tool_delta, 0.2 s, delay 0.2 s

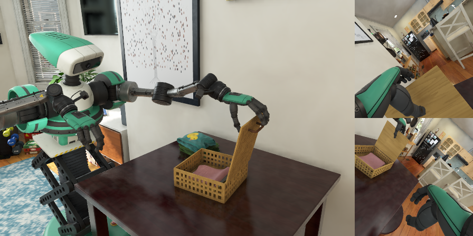R -297 385 862, 14 98 -9, 84 -17 -51, 36, tips 15 21 124, 23 72 126, 7 73 125, -10 40 66, -21 39 59. L 243 332 892, 37 89 -26, -72 46 52, 80, tips 15 0 124, 21 -95 126, 4 -94 125, -12 -95 122, -27 -95 107. Camera 1352, -1 32 95, 100 3 0

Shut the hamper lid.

R500500500500500500501t500500500i500501499m500500500l500500499 L499505509497500500501t500500500i500500500m500500500r500500500l500500500
